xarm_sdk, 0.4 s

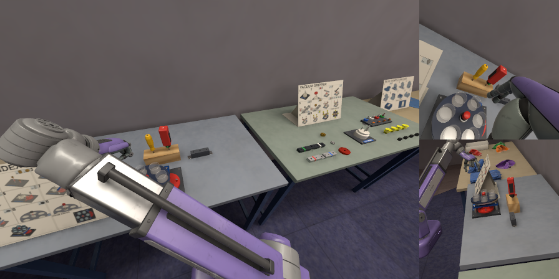R 345 437 279, -1 -1 -100, 98 -22 -1, 80, tips 15 0 122, 24 95 122, 7 95 123, -9 31 78, -18 32 70. Base. Camera 38 166 644, 74 -6 -67, -8 -100 0
arm.set_servo_cartesian([344.8, 437.1, 278.5, -179.7, 0.8, 77.3])
arm.set_gripper_position(731)
arm.move_thumb(14.9, -0.1, 122.2)
arm.move_index(24.1, 94.9, 121.7)
arm.move_middle(6.7, 95.1, 122.8)
arm.move_ring(-8.9, 31.2, 78.0)
arm.move_little(-18.3, 32.2, 70.2)
base.move(0.0, 0.0, 0.0)

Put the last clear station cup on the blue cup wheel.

finish()
